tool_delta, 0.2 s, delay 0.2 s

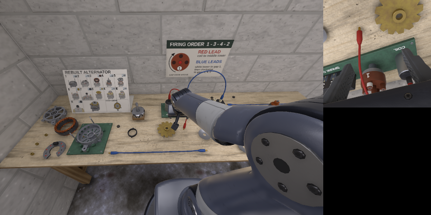R 93 495 411, 8 91 41, -100 5 8, 77. Base. Head -2 46. Camera 663, 0 72 70, 100 0 0

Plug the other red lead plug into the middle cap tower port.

R539456555483529498519 B500500500
